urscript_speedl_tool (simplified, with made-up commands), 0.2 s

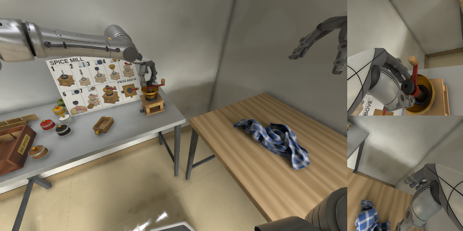R 416 138 388, 0 100 -1, -18 1 98, 104, tips 9 -10 133, 25 112 135, 7 113 135, -11 113 131. L -127 314 600, 0 100 -1, -54 -1 -84, 36, tips 14 -24 134, 26 -76 135, 7 -77 135, -11 -43 68. Base. Camera 491, 0 68 74, 100 0 0

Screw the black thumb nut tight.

right: speedl(in_tool([-0.002, -0.001, 0.000, 0.00, 0.00, 0.00]), a=5)
right: rq_move(0)
right: set_thumb([0.000, 0.000, 0.000])
right: set_index([0.000, 0.000, 0.000])
right: set_middle([0.000, 0.000, 0.000])
right: set_ring([0.000, 0.000, 0.000])
left: speedl(in_tool([0.003, 0.003, -0.002, -0.01, 0.01, -1.69]), a=5)
left: rq_move(168)
left: set_thumb([-0.001, -0.001, -0.005])
left: set_index([0.000, 0.000, 0.000])
left: set_middle([0.000, 0.000, 0.000])
left: set_ring([0.000, 0.000, 0.000])
set_base([0.000, 0.000, 0.00])
